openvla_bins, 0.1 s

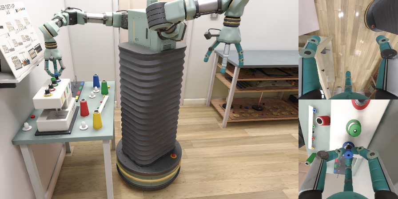R -531 -146 1206, -4 89 46, -98 -11 14, 18, tips 0 -16 146, 16 8 146, -15 10 146. L 303 -145 866, -3 89 46, -67 -36 65, 142, tips 0 82 147, 71 -41 147, -71 -41 147. Base. Camera 698, 3 -89 -46

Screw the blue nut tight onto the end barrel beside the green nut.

128 128 128 127 145 137 6 128 128 128 128 128 128 128 128 128 128 128 128 128 128 128 255 128 128 128 128 128 128 128 128 128 128 128 128
